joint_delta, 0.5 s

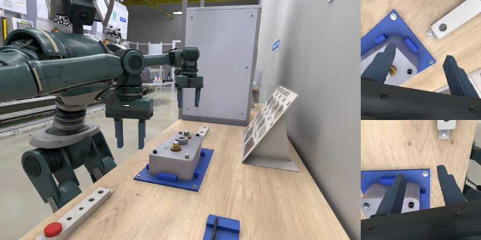R joints 69 61 -65 121 -95 100 137, 383 -250 137, 0 0 -100, -98 -19 0, 46. L joints 99 43 -93 108 -83 91 -165, 434 160 182, 1 -1 -100, 77 64 0, 69. Torso joints 419. Base. Camera 655 -733 338, -27 93 -24, 96 28 3

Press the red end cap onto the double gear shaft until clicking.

R440713520506521413093500 L514584514570515522489501 B500500500
